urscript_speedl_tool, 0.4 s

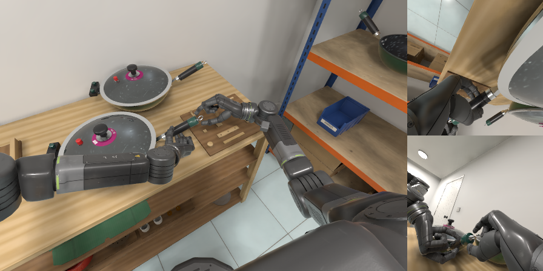R -8 479 481, -87 45 -19, -48 -83 27, 16, tips 15 25 124, 15 68 125, 6 44 74, -10 40 66, -22 39 59. L -97 526 452, -13 2 99, -46 -89 -4, 24, tips 15 -27 124, 24 -66 125, 7 -65 125, -10 -43 55, -22 -42 51. Base. Head -22 50. Camera 632, 0 77 64, 100 0 0

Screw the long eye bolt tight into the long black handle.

speedl(in_tool([-0.001, -0.002, -0.001, 0.02, 0.00, 0.00]), a=5) # right
rq_move(239) # right
set_thumb([0.000, 0.011, 0.000]) # right
set_index([0.000, -0.011, 0.000]) # right
set_middle([0.000, 0.000, 0.000]) # right
set_ring([0.000, 0.000, 0.000]) # right
set_little([0.000, 0.000, 0.000]) # right
speedl(in_tool([0.000, 0.000, 0.000, 0.00, 0.00, 0.00]), a=5) # left
rq_move(231) # left
set_thumb([0.000, 0.000, 0.000]) # left
set_index([0.000, 0.000, 0.000]) # left
set_middle([0.000, 0.000, 0.000]) # left
set_ring([0.000, 0.000, 0.000]) # left
set_little([0.000, 0.000, 0.000]) # left
set_base([0.000, 0.000, 0.000])
set_head([0.00, 0.00])
